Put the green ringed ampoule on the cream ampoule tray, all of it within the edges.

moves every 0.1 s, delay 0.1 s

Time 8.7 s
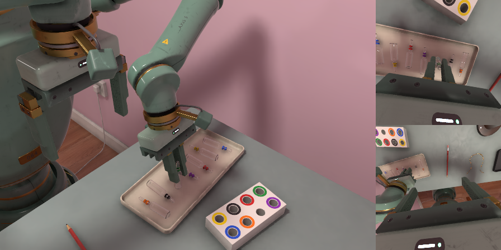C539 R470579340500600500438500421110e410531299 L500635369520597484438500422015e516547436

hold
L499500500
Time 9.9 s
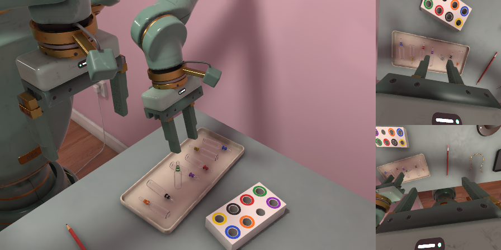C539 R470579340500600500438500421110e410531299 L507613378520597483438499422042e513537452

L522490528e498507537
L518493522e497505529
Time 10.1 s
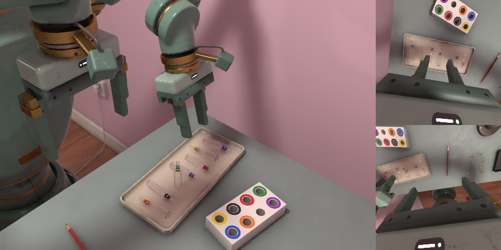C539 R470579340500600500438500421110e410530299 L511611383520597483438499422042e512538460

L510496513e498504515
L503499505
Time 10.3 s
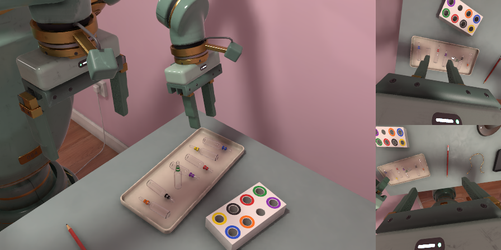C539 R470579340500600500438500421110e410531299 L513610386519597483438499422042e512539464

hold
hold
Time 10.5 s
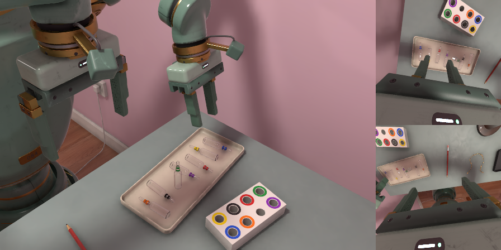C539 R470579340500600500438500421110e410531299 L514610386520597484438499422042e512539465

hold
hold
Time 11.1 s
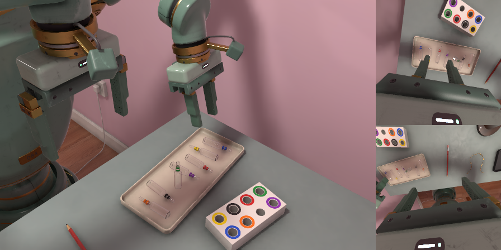C539 R470579340500600500438500421110e410531299 L514610386520597484438500422042e512539464

done
